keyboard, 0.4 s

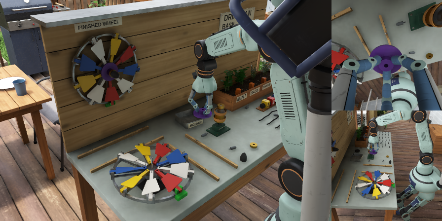R 153 567 1018, 1 100 1, 99 -1 -17, 23, tips 0 -20 145, 16 9 146, -17 10 146. Base. Camera 1607, 0 49 87, 100 0 0

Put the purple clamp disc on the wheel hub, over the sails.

> a80 s84 q14 x15
